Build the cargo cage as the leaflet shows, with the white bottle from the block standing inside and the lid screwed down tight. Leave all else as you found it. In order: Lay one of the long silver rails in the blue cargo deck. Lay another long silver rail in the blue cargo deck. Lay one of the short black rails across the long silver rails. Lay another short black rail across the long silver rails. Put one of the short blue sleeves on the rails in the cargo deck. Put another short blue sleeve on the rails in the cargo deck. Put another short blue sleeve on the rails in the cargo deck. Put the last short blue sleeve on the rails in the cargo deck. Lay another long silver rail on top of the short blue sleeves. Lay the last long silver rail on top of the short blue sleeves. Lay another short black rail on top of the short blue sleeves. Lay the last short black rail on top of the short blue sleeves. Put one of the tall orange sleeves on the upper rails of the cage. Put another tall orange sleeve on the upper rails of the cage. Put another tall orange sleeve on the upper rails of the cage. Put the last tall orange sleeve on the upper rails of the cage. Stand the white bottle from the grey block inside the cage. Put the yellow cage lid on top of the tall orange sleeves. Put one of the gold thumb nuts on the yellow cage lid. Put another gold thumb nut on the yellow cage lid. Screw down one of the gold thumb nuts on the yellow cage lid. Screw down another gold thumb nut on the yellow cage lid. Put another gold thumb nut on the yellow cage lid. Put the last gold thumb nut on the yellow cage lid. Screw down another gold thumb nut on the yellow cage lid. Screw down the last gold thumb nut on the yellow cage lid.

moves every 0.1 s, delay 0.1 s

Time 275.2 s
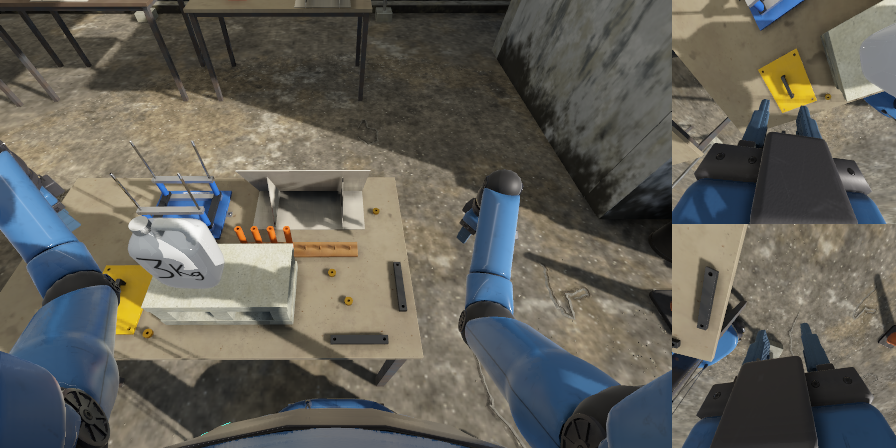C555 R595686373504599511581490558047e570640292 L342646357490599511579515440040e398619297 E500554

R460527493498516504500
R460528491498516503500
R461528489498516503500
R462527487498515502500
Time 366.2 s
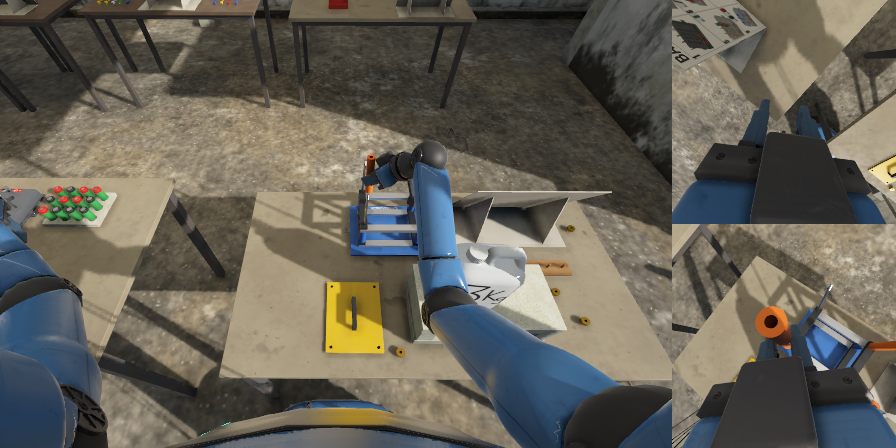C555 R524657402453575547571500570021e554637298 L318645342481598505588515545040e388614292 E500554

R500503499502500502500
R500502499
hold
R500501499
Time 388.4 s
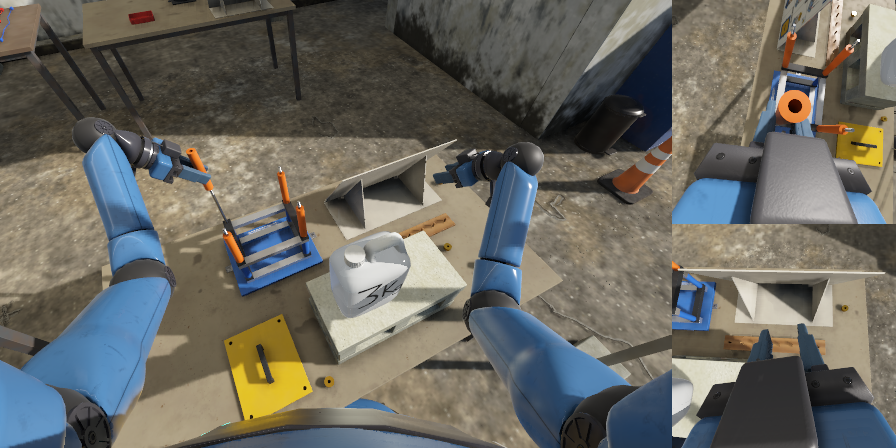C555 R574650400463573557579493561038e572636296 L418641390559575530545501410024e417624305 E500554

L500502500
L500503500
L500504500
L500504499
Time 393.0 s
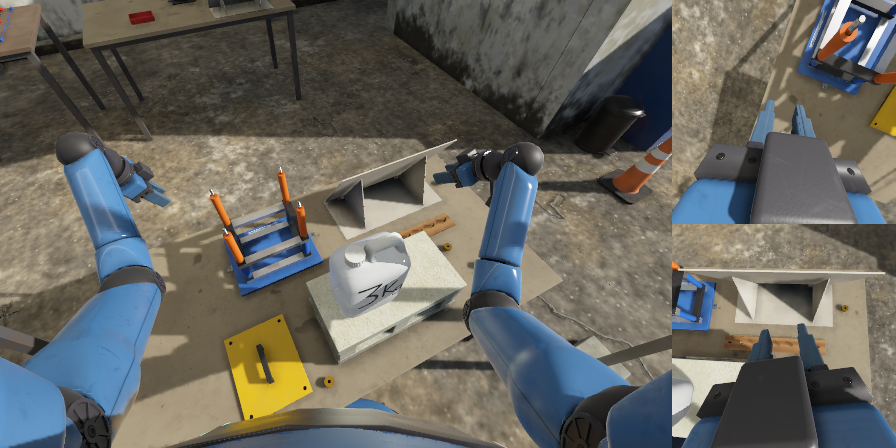C555 R574650400463573557579493561038e572636296 L384657385518594528560512421028e414625303 E500554

L505477510502485510500
L508479510502486510500
L508484509503487511500
L507489508505488512500
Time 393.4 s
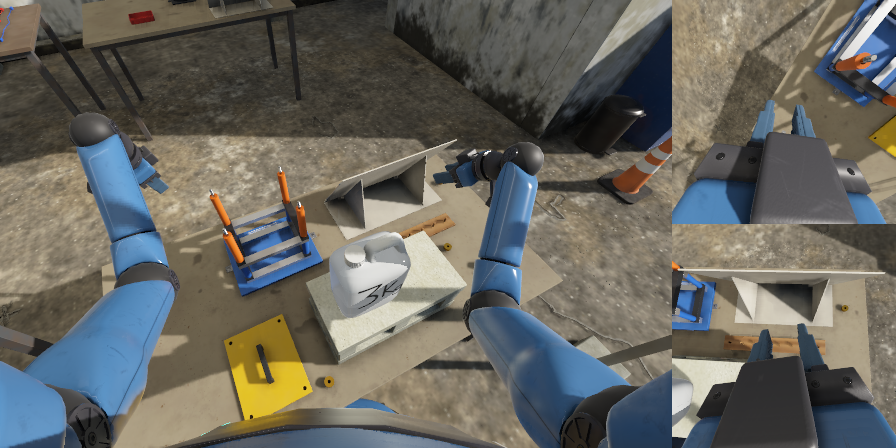C555 R574650400463573557579493561038e572636296 L385647389494595532574526438028e419626305 E500554

L507492508505490514500
L508493508504491515500
L510492509503493514500
L511492510502494513500
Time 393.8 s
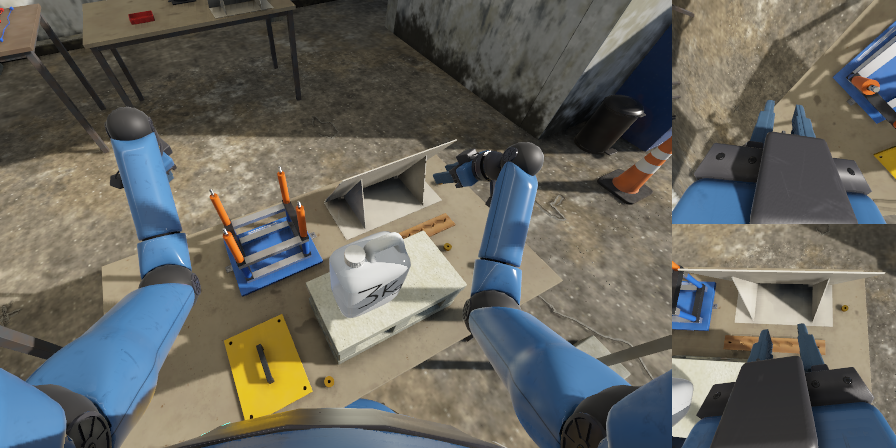C555 R574650400463573557579493561038e572636296 L388643393470589535576545453028e428629305 E500554

L510493510501496511500
L508494508500498508500
L505497504500499504500
L501499501
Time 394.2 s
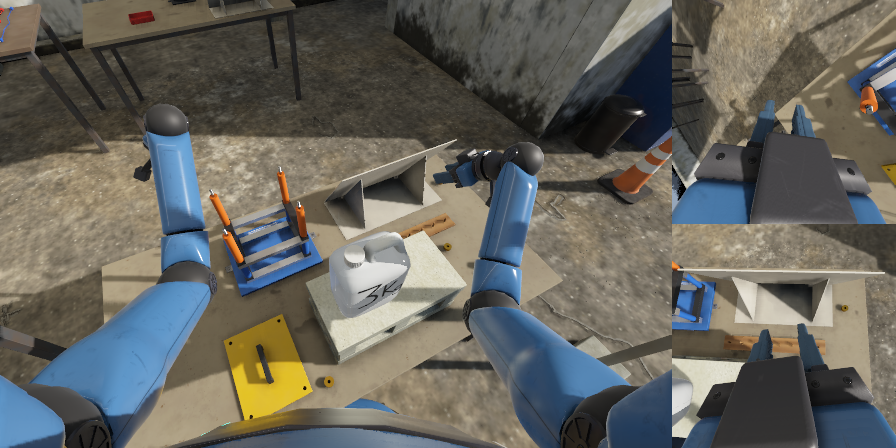C555 R574650400463573557579493561038e572636296 L392640397453582534570558458028e434628307 E500554

hold
hold
B499500499
B493501491
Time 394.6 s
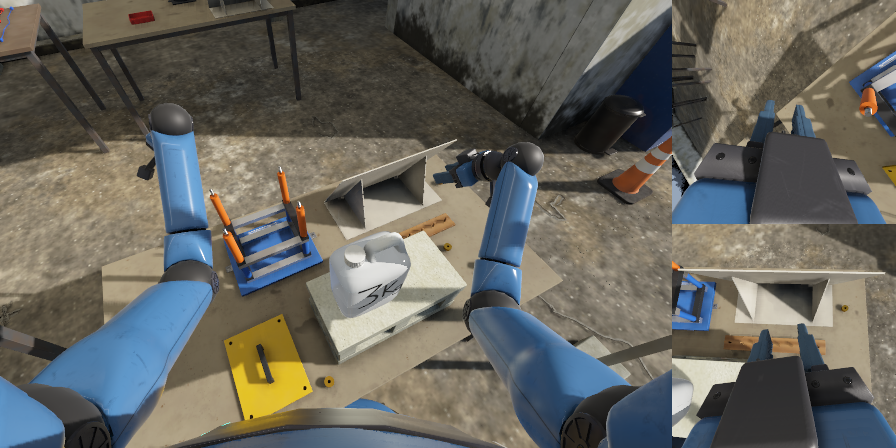C555 R574650400463573557579493561038e572636296 L393640397452581534570558459028e435628307 E500554

B482502478
B469504463
B458506450
B450508439
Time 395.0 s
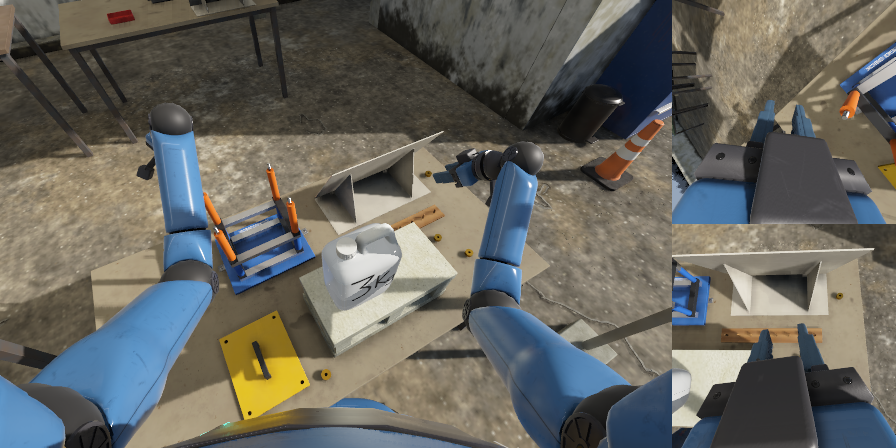C555 R574651399463574557579493561038e573636293 L393641396453581534570558458028e435628305 E500554

B445509433
B443509431
B445509433
B450509439
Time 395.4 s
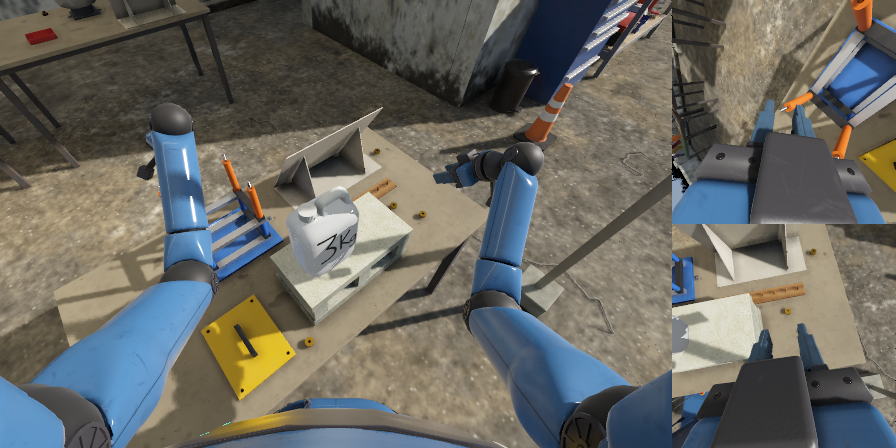C555 R574650400463573557579493561038e572636297 L393639397452581534570559459028e434628308 E500554

B458507448
B468505460
B480503475
B492501490
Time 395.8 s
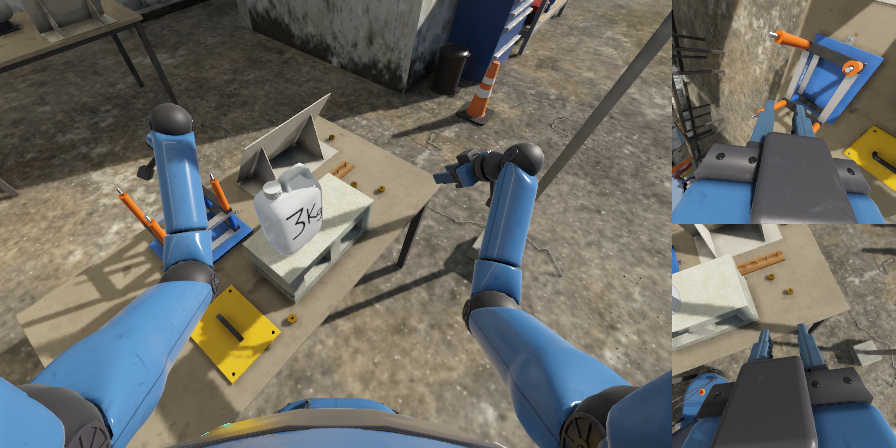C554 R574649401463573557579492561038e572637298 L393639398452581535570559459028e435628309 E500554

hold
hold
hold
hold
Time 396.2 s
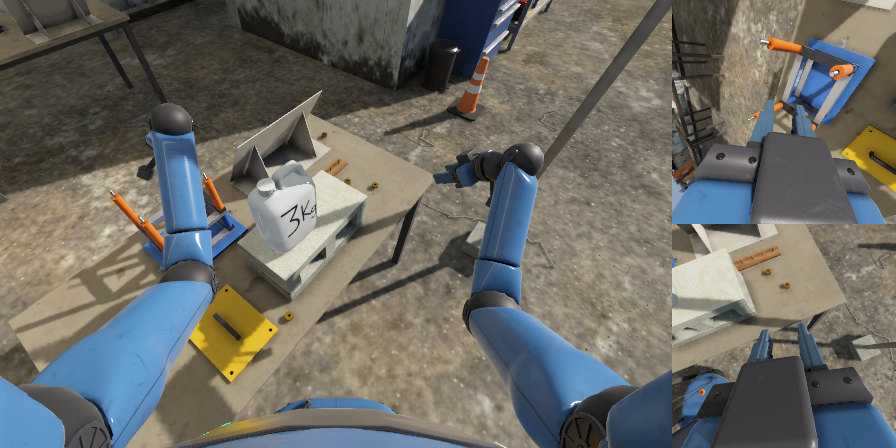C555 R574650400463573557579493561038e572636295 L393640397453581534570558458028e435628306 E500554

hold
hold
hold
hold
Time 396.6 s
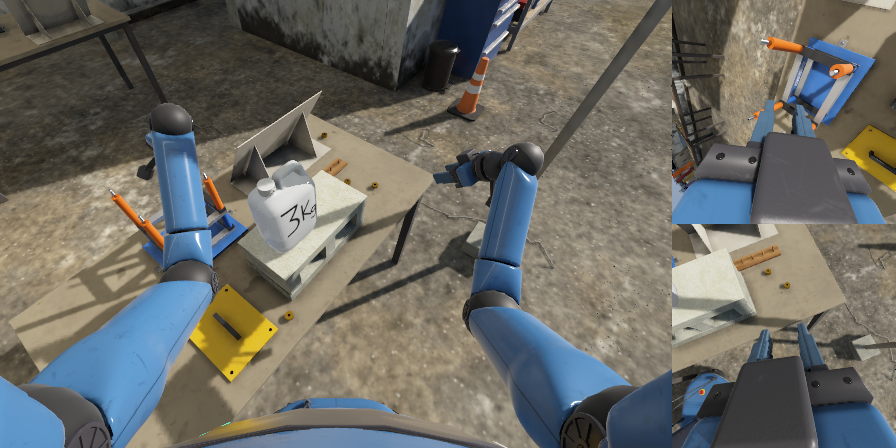C555 R574650400463573557579492561038e572636297 L393639397453581534570558459028e435628308 E500554

hold
L506497501499498503500
L513493500499496506500
L521490501499495508500
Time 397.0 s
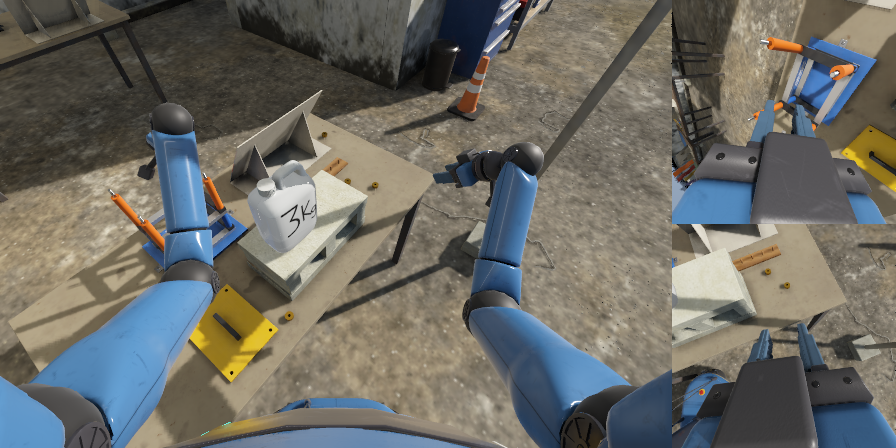C555 R574650400463573557579493561038e573636296 L394639397451581533569559459028e436628307 E500554

L527489501500494509500
L534487500501494510500
L539486498502494509500
L543485495503495508500
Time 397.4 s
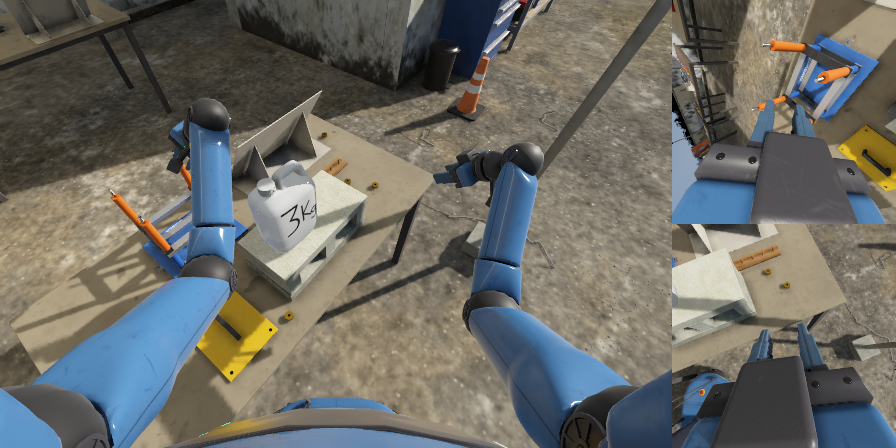C555 R574650400463573557579493561038e572636296 L405635398438573529564568465028e445627309 E500554

L545484492504495509500
L545483489504495511500
L544481489505495513500
L540478491505496515500
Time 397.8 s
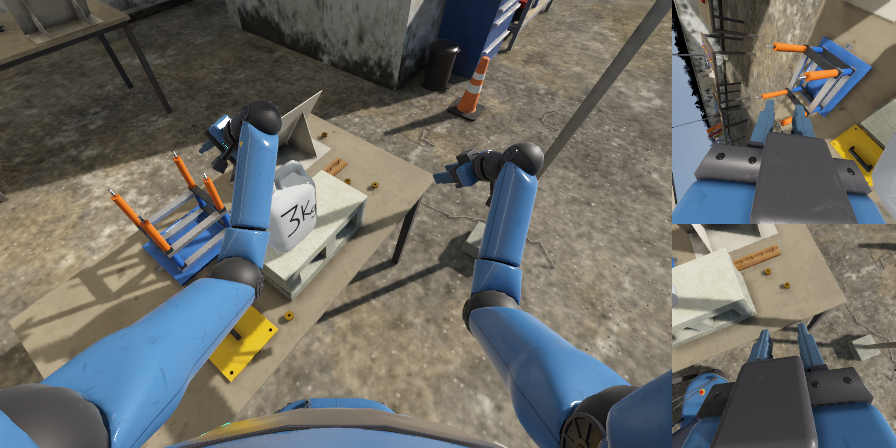C555 R574650400463573557579493561038e572636296 L425628395426562527556579474028e457628308 E500554

L537475493506498516500
L538473493508500515500
L541473492509502514500
L543476489509504512500
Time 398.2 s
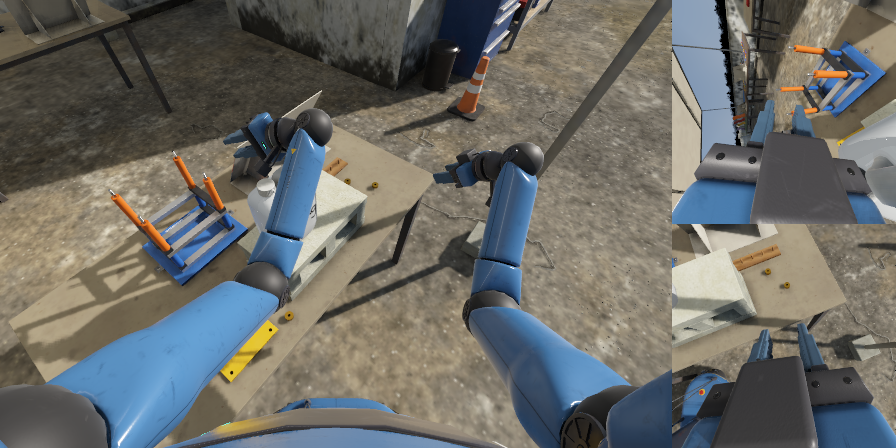C555 R574650400463573557579493561038e572636296 L442617391414540530537591484028e469628305 E500554

L545482486510507509500
L545491483510509507500
L544501481509509506500
L539512481507509506500
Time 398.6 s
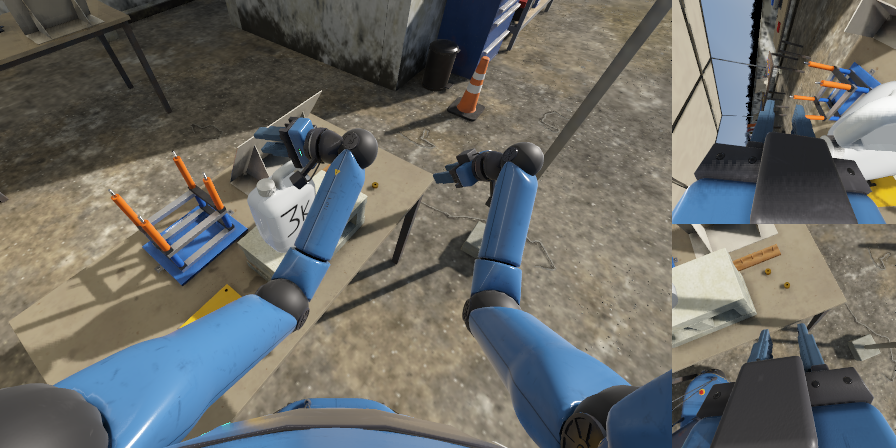C555 R574650400463573557579493561038e572636296 L462609385413522543522597495028e478631297 E500554

L533521482505510506500
L525527486502508507500
L518528489501506508500
L513526492500505507500
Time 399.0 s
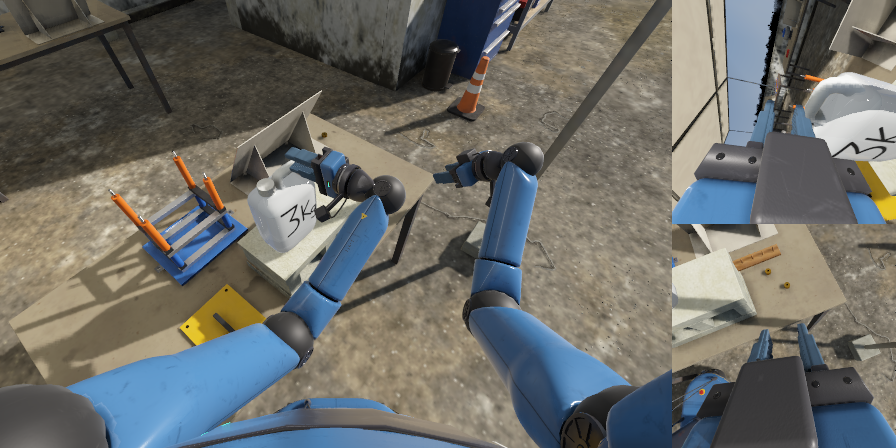C555 R574650400463573557579493561038e572636296 L477617378418510556512599501028e479638286 E500554

L510523494500505506500
L507518495500504505500
L504514496500502504500
L503509497499501503500
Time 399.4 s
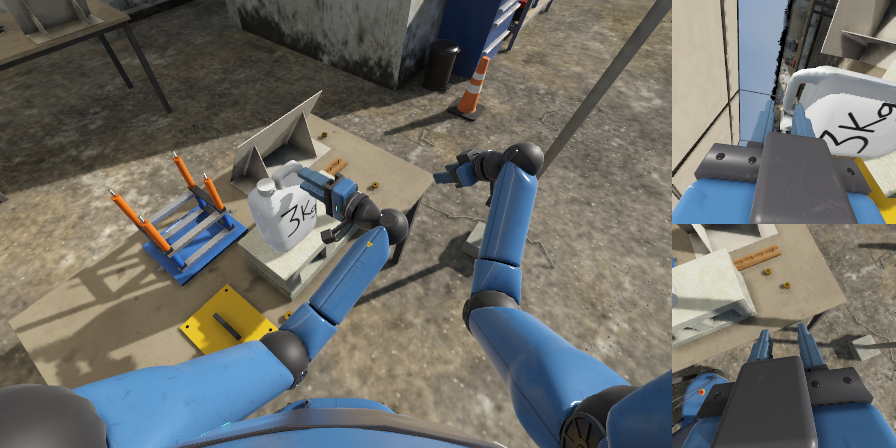C555 R574650400463573557579493561038e572636296 L482627375421502562503600500028e477642279 E500554

L502505498
hold
hold
L499500500
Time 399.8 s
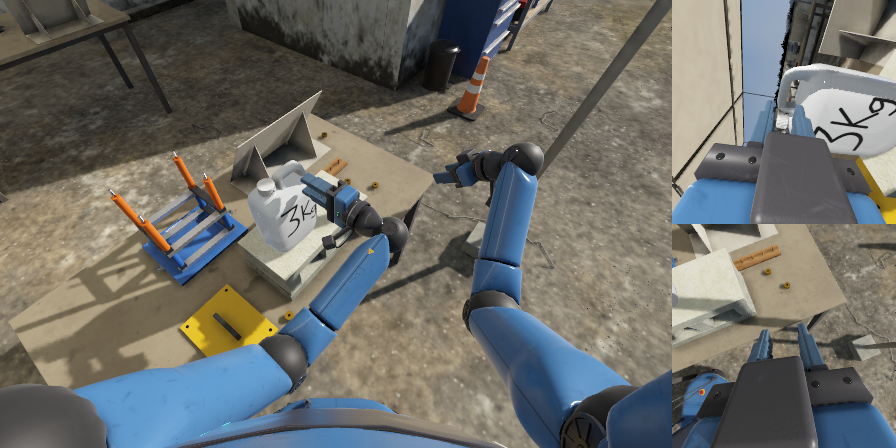C555 R574650400463573557579493561038e572636296 L483630374422500563500600500028e477643278 E500554

hold
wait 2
L496499503500501500500
L491499506
L487500509
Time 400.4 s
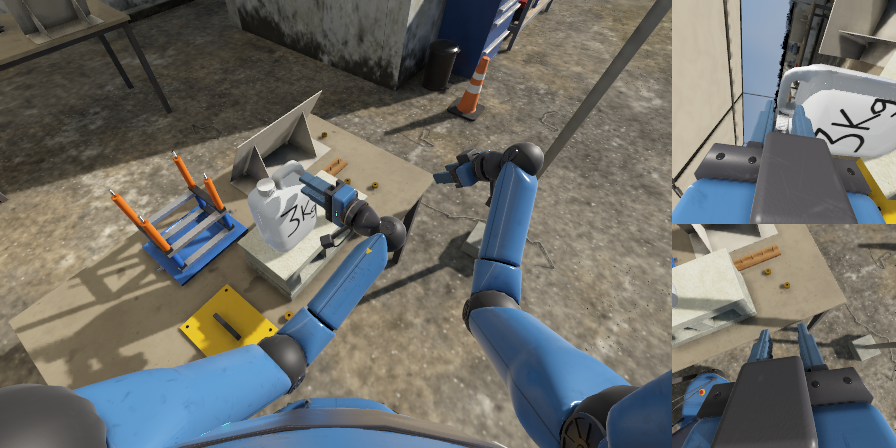C555 R574650400463573557579493561038e572636296 L482630375422500563500600499028e476643278 E500554

L485500511501500500500
L484500513
L483499514500501500500
L483499514
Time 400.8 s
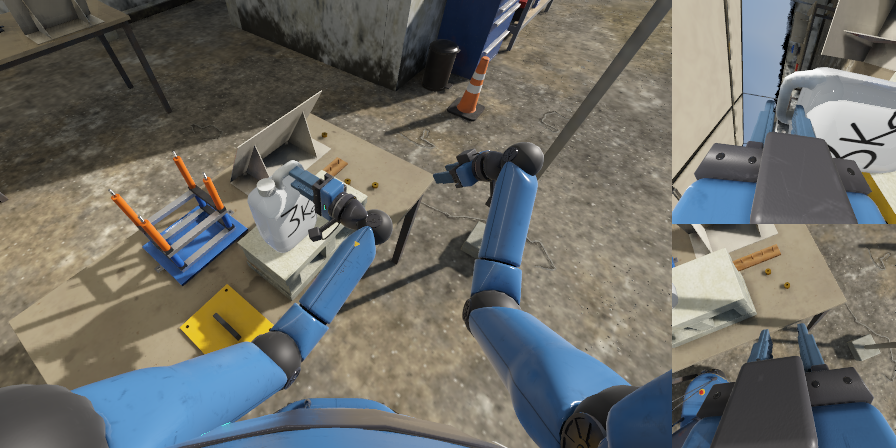C555 R574650400463573557579493561038e572636296 L475630380423500563500600500028e474643279 E500554

L484500512
L487500510
L489500509
L491501507
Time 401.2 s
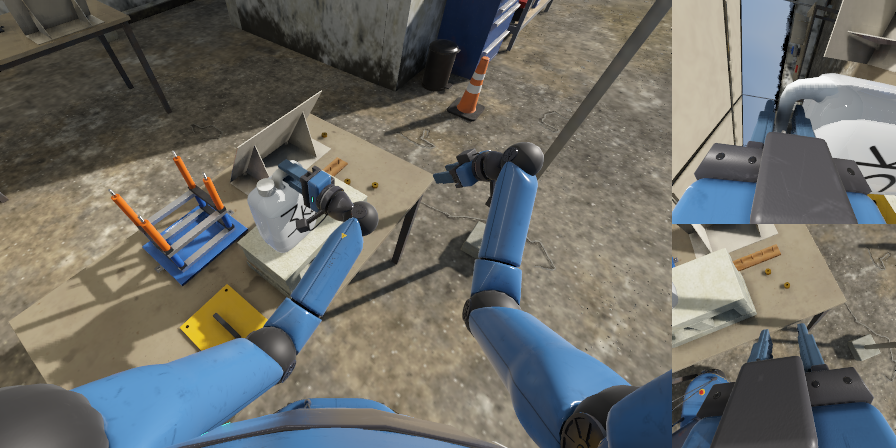C555 R574650400463573557579493561038e572636296 L469630385423500564500600500027e471643282 E500554

L494501505
L497501502
hold
hold
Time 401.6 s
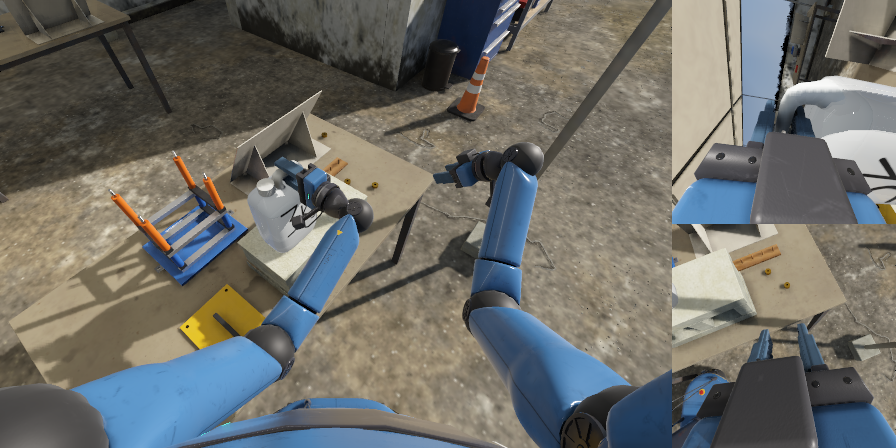C555 R574650400463573557579493561038e572636296 L467630387423500564500600500027e470643282 E500554

L499501500500500500473
hold
hold
hold
hold
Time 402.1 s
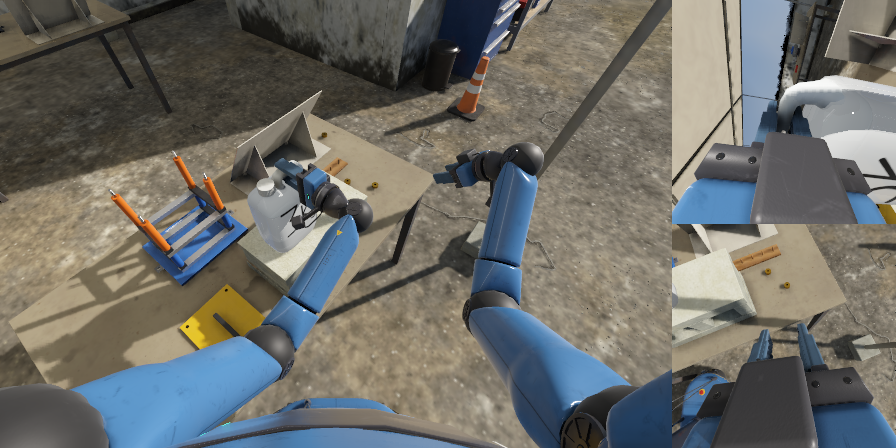C555 R574650400463573557579493561038e572636296 L467630387423500564500600500021e470643282 E500554

hold
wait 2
L499497500
L499493500
L499487500502500500500
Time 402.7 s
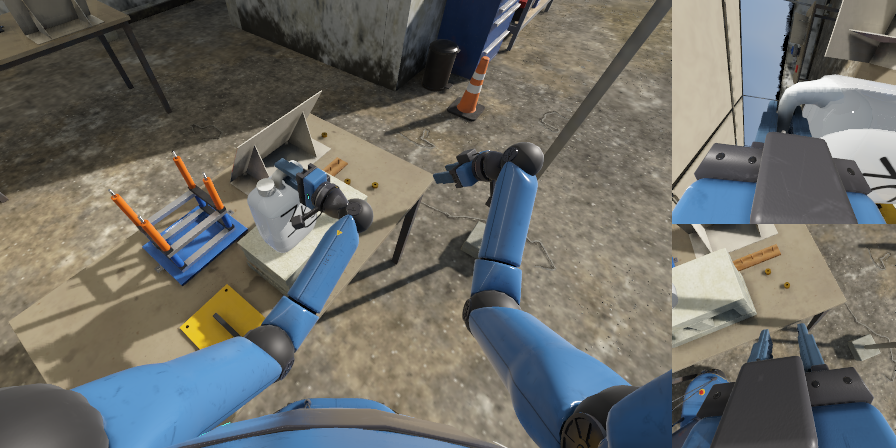C555 R574650400463573557579493561038e572636296 L467630387423500564499600499021e470643282 E500554

L500480500
L501471499503500501500
L502464497502500503500
L502457496500499505500
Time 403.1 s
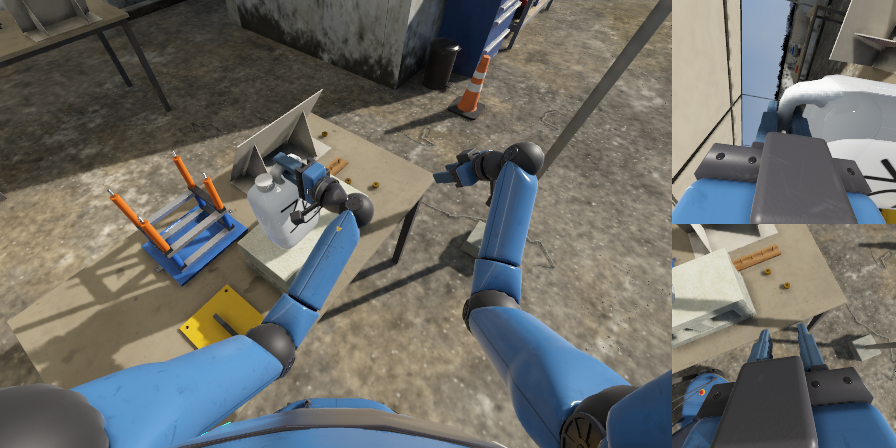C555 R574650399463574557579493561038e573636294 L467625386423500564500600501021e471642281 E500554

L500456496
L495456499500500504500
L488460502500500504500
L477463507500499504500
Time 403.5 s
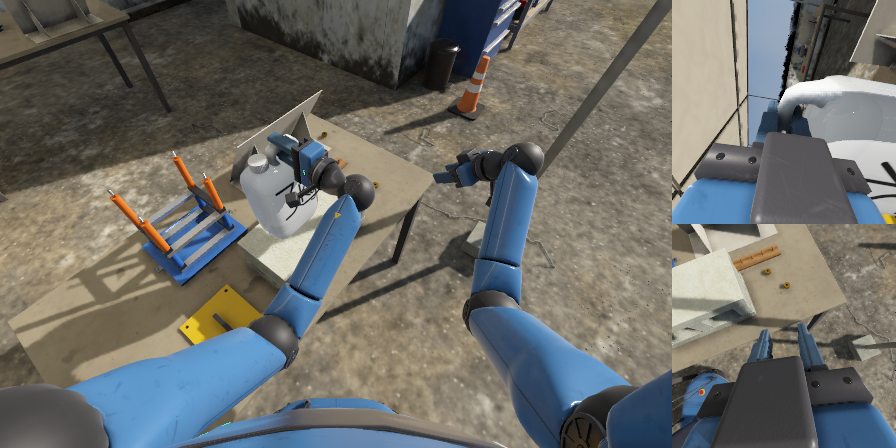C555 R574650400463573557579493561038e572636295 L465610387423497563496600500020e472640285 E500554

L468466510
L464469511
L463470509
L463471507
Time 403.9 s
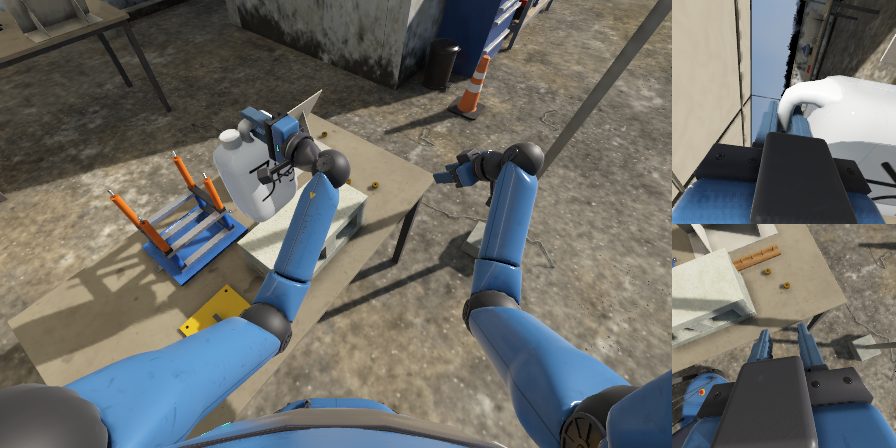C555 R574650400463574557579493561038e573636295 L451599393422495563495600501020e469638290 E500554

L463471505
L462474502499499502500
L460476501499498502500
L458479500499498502500
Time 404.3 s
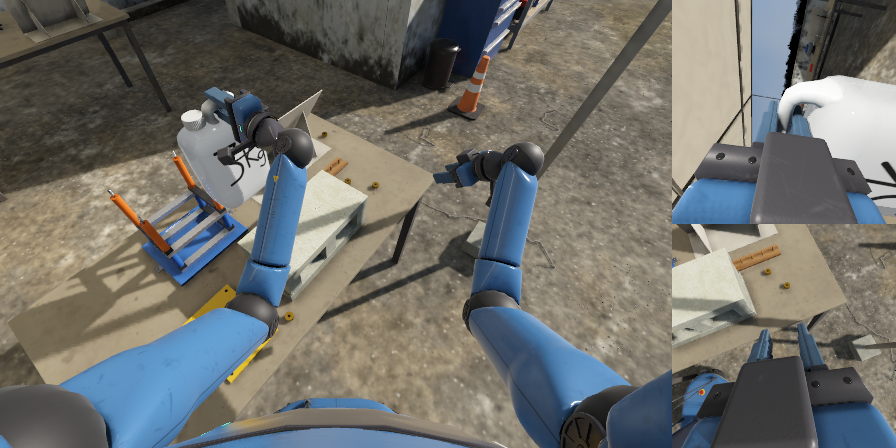C555 R574650400463573557579493561038e573636295 L434591397422495562495600501020e463637295 E500554

L457480498500497502500
L457482497499497501500
L458483496499497501500
L459483497
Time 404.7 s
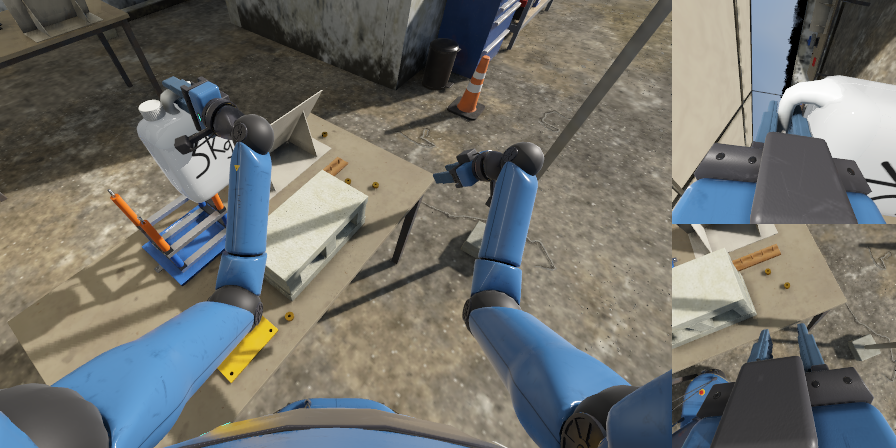C555 R574650400463574557579493561038e573636295 L414586398419496559495600500020e456636298 E500554

L459484499
L459487501500501502500
L460493503499503502500
L461500505499503502500
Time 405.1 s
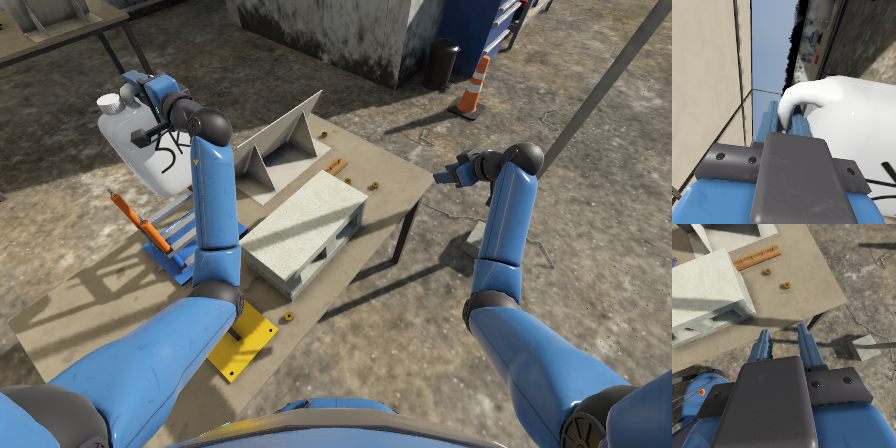C555 R574650400463574557579493561038e573636295 L395585400420495559495600501020e447634300 E500554

L463505505499502502500
L471515503499502502500
L480523501
L492530498
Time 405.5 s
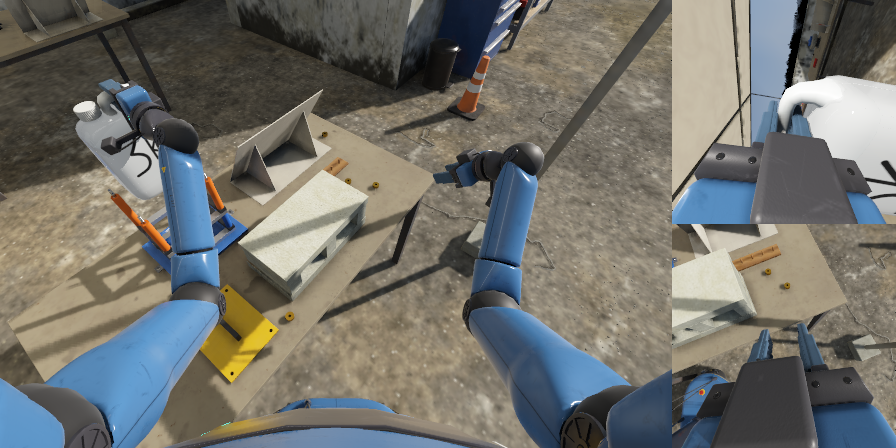C555 R574650400463574557579493561038e573636295 L379594404422495562494600500020e439635299 E500554

L501529496
L506528496
L506524496
L504520496
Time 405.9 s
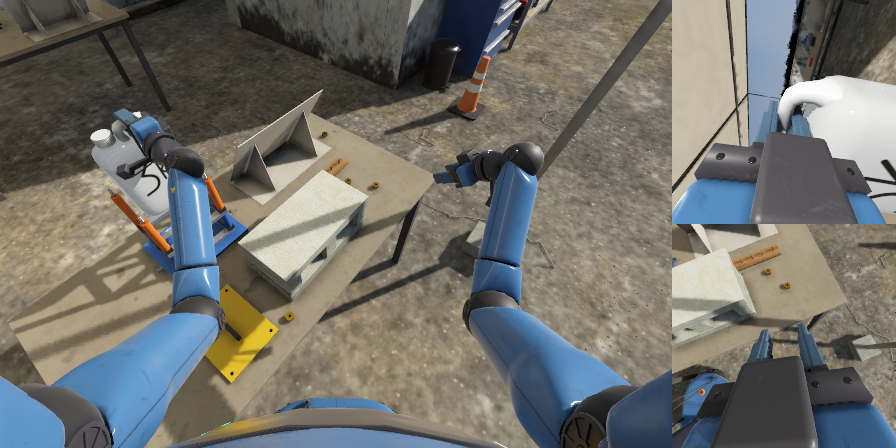C555 R574650400463574557579493561038e573636295 L377611404422496562495600501020e438639293 E500554

L503516496
L502512496499500502500
L503509496
L503505496
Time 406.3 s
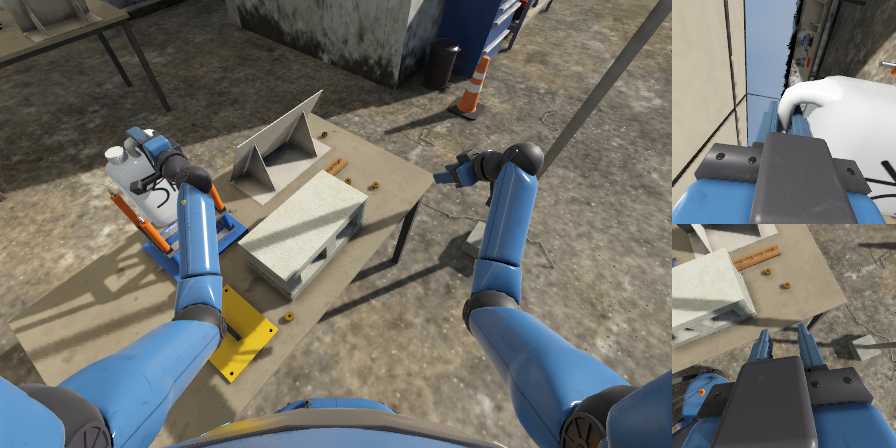C555 R574650400463574557579493561038e573636295 L377622404422495563495600501020e439641290 E500554

L503501496
L503497496
L503494496
hold
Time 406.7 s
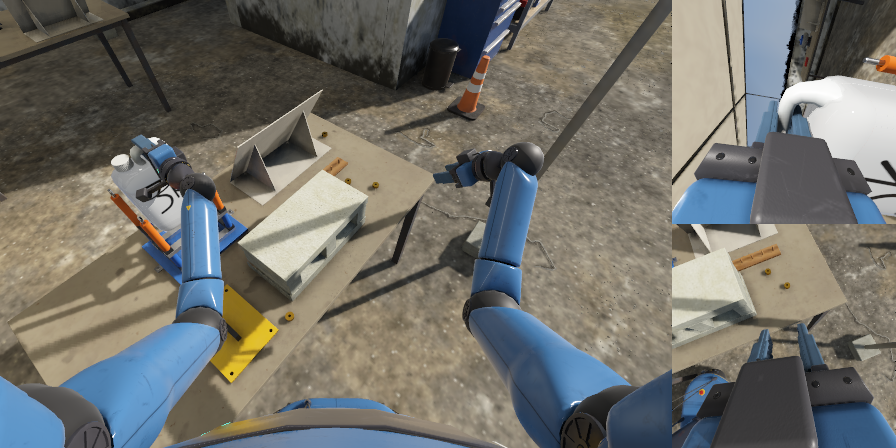C555 R574650400463574557579493561038e573636295 L377627404422496562495600501020e439642289 E500554

hold
hold
hold
hold
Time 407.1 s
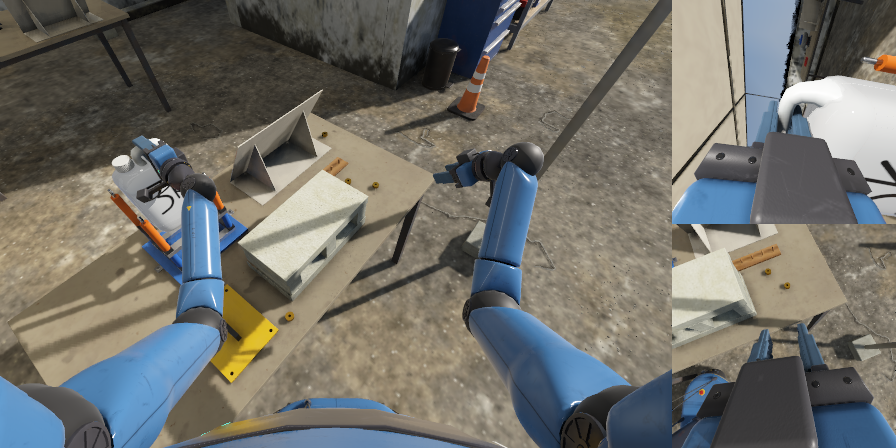C555 R574650400463574557579493561038e573636295 L377628404422496562495600500020e439642289 E500554

L503489497500500503500
L503490496500500504500
L504493496500500505500
L504496495501499505500
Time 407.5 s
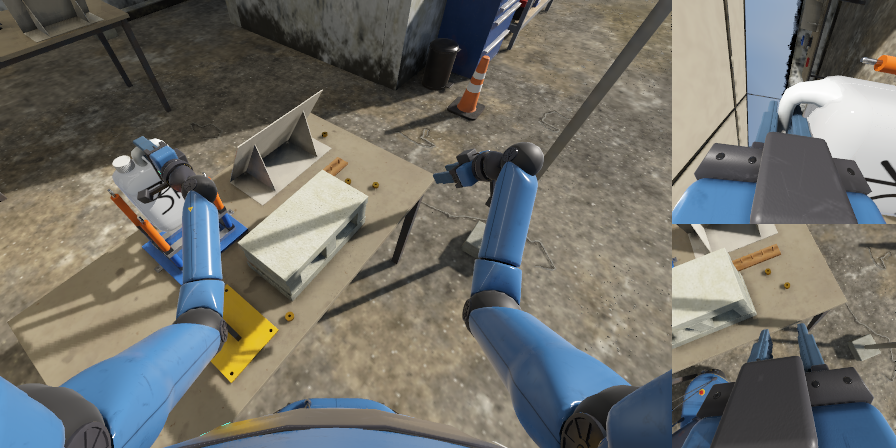C555 R574650400463574557579493561038e573636295 L378628404422494563494600501020e439642288 E500554

L504500496
L503504496499500503500
L503508496
L502511496
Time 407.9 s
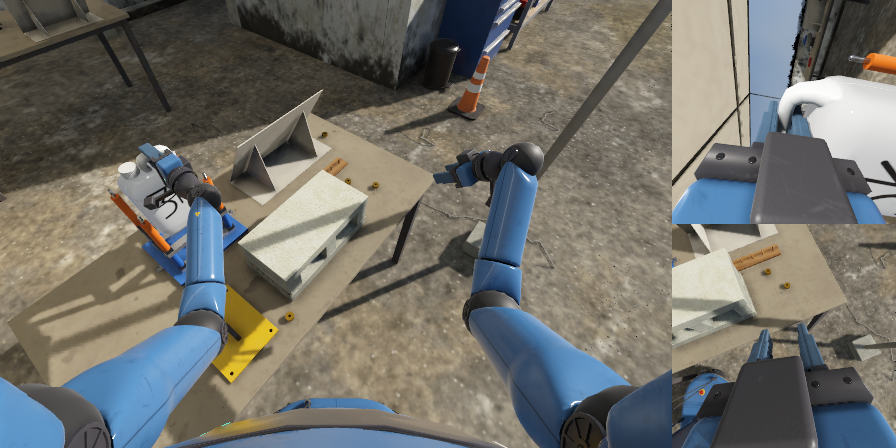C555 R574650400463574557579493561038e573636295 L378634403422492562492600502020e440642288 E500554

L502513497
L502515497
L502517497
L502517497
